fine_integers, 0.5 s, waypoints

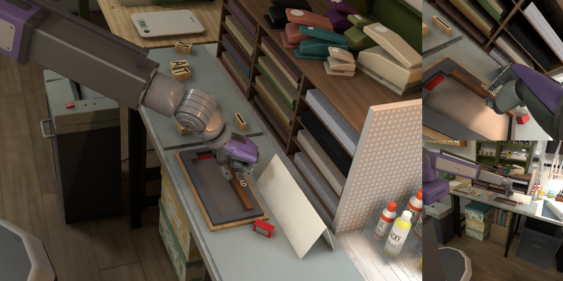R 641 -464 799, 0 -2 -100, 98 -18 0, 0, tips 15 34 122, 16 64 122, 7 33 70, -8 28 65, -17 31 57. Base. Camera 78 -1211 1613, 43 66 -61, 87 -49 8
64080,-46395,79870,24070,20001,-205,0,1531,3372,12163,1571,6371,12246,663,3274,7038,-765,2833,6506,-1729,3078,5689,0,0,0

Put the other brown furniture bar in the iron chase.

63964,-39097,82326,23993,19935,-294,708,1536,2871,12182,1571,6671,12246,667,3565,8583,-834,2969,7647,-1755,3253,6685,13,2,0
